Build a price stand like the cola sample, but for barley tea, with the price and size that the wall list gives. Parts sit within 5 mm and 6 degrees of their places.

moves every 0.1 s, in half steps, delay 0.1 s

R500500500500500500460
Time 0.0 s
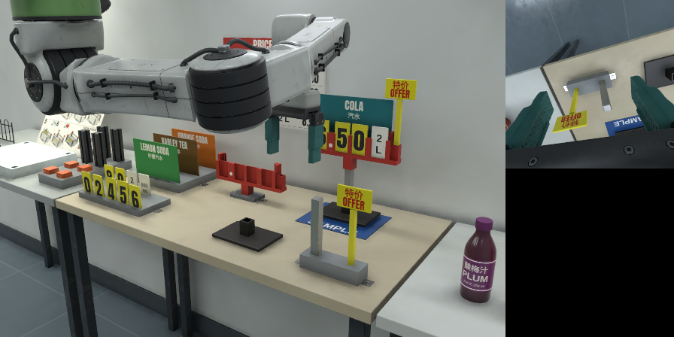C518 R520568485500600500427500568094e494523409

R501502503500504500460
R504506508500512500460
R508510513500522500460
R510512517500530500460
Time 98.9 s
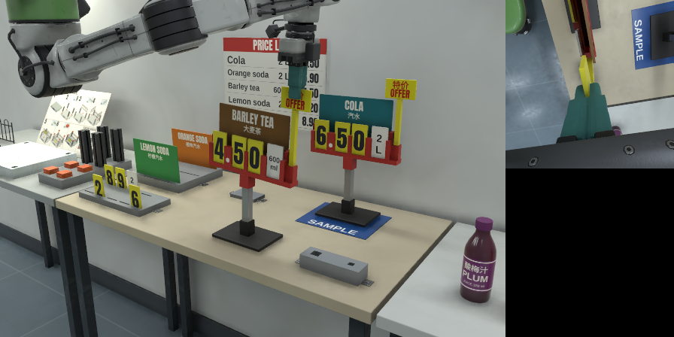C518 R526546530495600503561500579004e467503475

R499510502
R499510502
hold
R500504500
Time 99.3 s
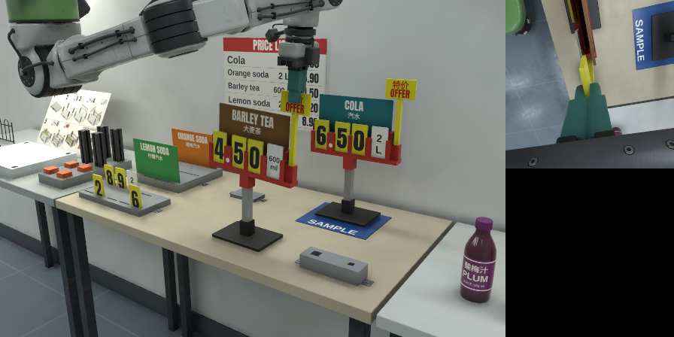C518 R526548530495600503561500579004e468504474

hold
hold
hold
R498500499500500500540
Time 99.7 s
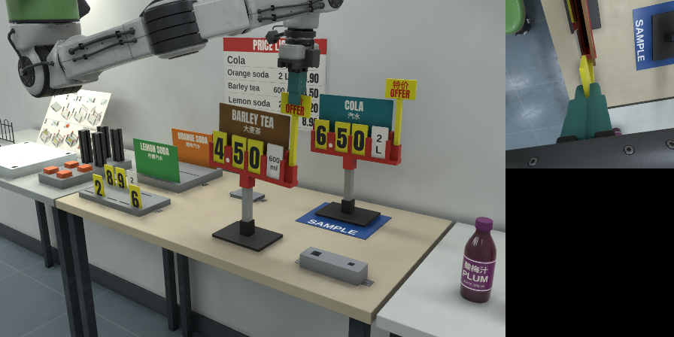C518 R526549530495600503561500579004e468504474

hold
hold
hold
hold
hold
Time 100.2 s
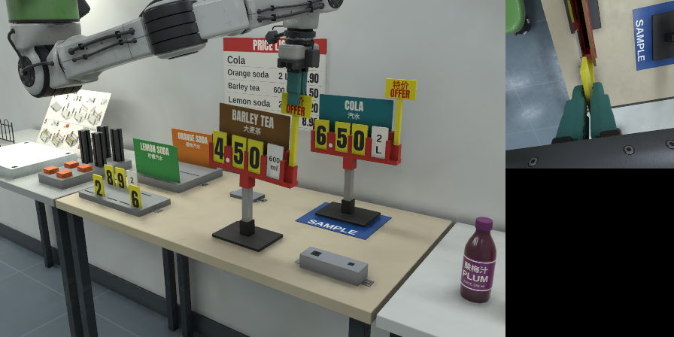C518 R526549530495600503561500579014e467504474

hold
hold
hold
hold
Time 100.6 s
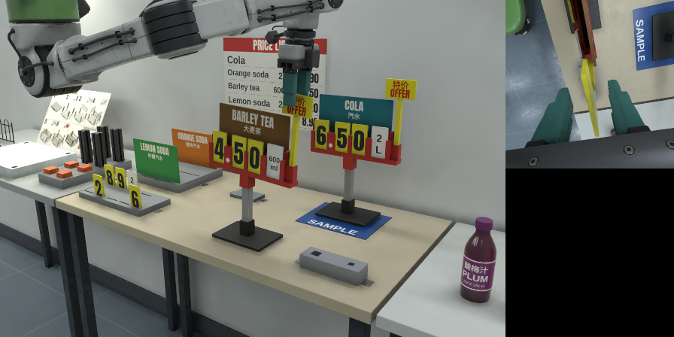C518 R526549530495600503561500579044e468504474

R500496500
R500482500
R499462502
R494442501
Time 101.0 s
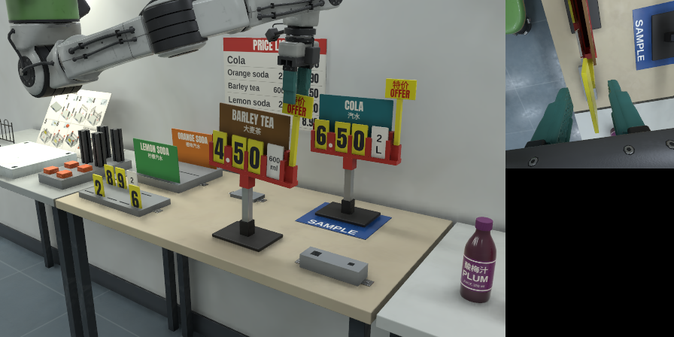C518 R526546530495600503561500579044e467504474

R488430499
R466438496
R442456496
R429474497
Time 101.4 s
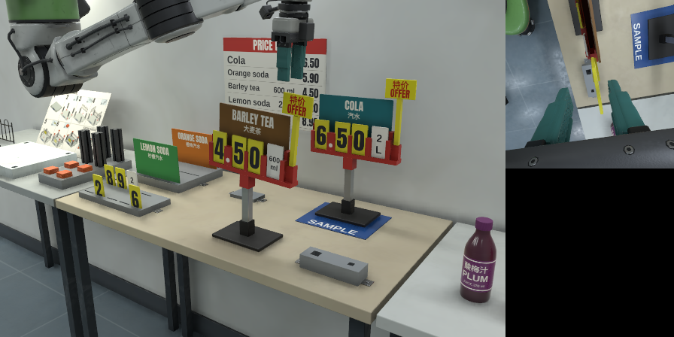C518 R521534530496600503562500579044e465497475

R429486497
R442494496
R458494498
R478498500
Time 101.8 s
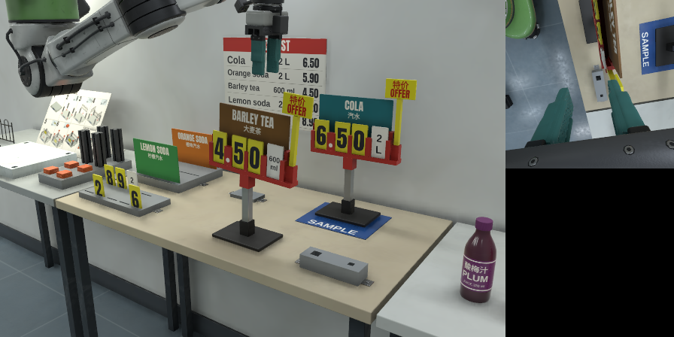C518 R507531529496600503562500579044e459495467

hold
hold
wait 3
R498498499
hold
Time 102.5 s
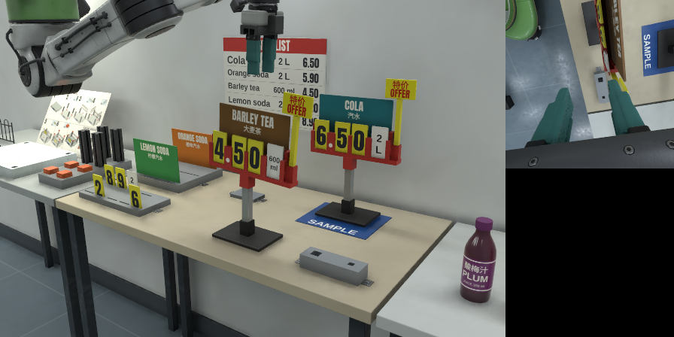C518 R506531529495600503561500579044e458495466

hold
R500500500
hold
hold
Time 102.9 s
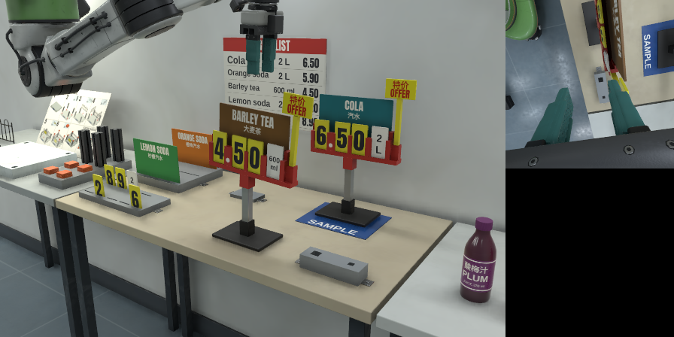C518 R506531529495600503561500579044e458494466

hold
hold
hold
hold
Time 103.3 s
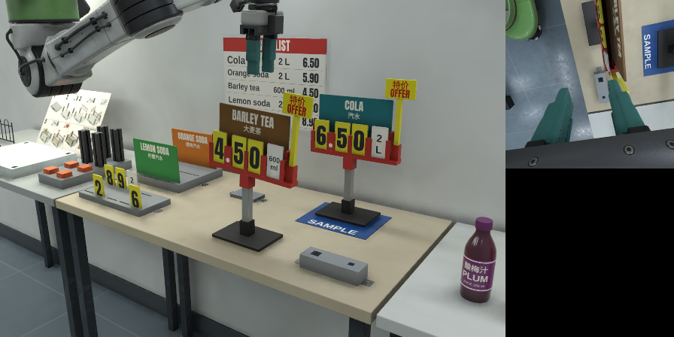C518 R506531529495600503561500579044e458494466

done
